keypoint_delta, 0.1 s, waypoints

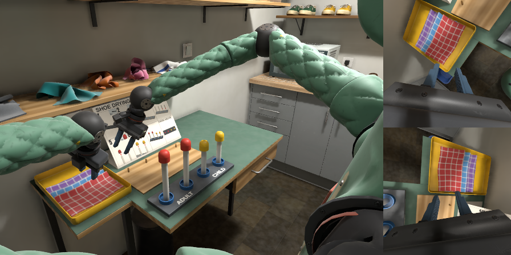R -262 448 799, -44 89 -5, -85 -40 34, 39. L -326 447 643, -28 89 36, 85 40 -34, 38. Base. Camera 645, 0 42 91, 100 0 0

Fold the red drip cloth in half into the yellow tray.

R511463508532502485524516477 L530462500522503489514517482 B500500500
